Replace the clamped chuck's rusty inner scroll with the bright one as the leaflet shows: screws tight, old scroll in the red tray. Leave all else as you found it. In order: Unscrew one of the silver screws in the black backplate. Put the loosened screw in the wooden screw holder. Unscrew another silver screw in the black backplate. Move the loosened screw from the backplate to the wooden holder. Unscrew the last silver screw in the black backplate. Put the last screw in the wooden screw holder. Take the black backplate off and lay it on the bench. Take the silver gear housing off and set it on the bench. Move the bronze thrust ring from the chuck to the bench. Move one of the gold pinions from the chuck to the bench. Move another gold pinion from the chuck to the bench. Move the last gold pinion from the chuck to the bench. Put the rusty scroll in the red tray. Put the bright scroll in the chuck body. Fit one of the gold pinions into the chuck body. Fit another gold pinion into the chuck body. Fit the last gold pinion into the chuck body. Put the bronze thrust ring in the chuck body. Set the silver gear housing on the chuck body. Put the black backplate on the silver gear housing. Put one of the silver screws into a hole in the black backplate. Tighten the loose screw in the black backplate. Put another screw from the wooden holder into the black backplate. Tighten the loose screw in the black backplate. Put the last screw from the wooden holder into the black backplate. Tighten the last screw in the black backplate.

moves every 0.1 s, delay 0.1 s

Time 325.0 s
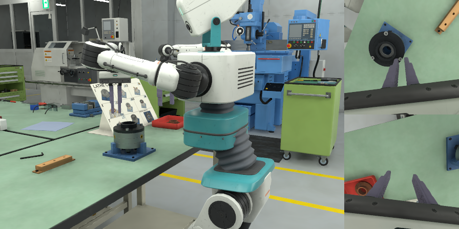C511 R489568670500600500423500436064e560502694 L436564605499600501403500475017e435503531

L484487450499474499540
L483493446499474499540e500497449
L483495446499475500532e503498449
L484495450499477500500e505501454
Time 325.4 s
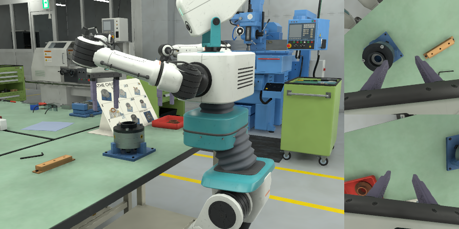C511 R488568669500600500424500436064e560502694 L429558583499600501420500440089e434500511

L485495456499479499500e506504461
L489497465499483499500e507502469
L492498474499488500500e506502478
L496499486499493500500
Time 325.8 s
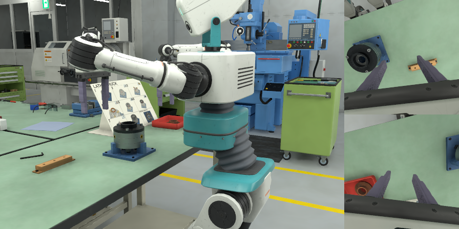C511 R488568669500600500424500436064e560502694 L424556565500600501440500420090e437501493

hold
hold
hold
hold
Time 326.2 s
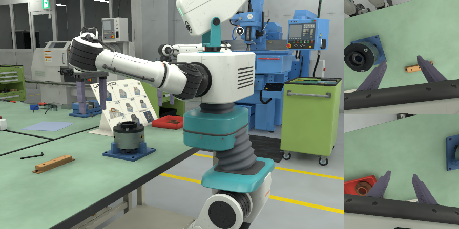C511 R489568670500600500423500436064e560502694 L423556563500600500444500417090e437501490

hold
hold
hold
hold
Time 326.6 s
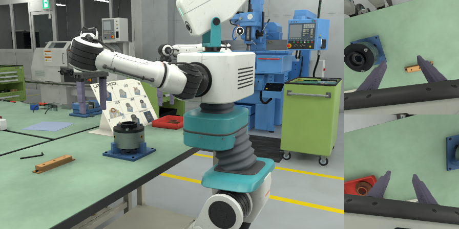C511 R489568669500600500423500436064e560502693 L423556563500600500444500417090e437501490

hold
hold
hold
hold
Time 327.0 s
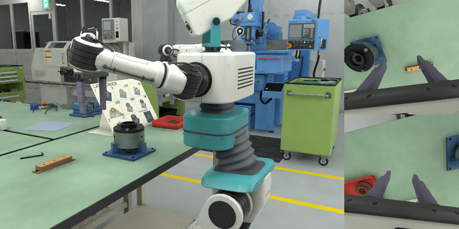C511 R489568669500600500424500436064e560502693 L423556563500600500444500417090e437501490

done
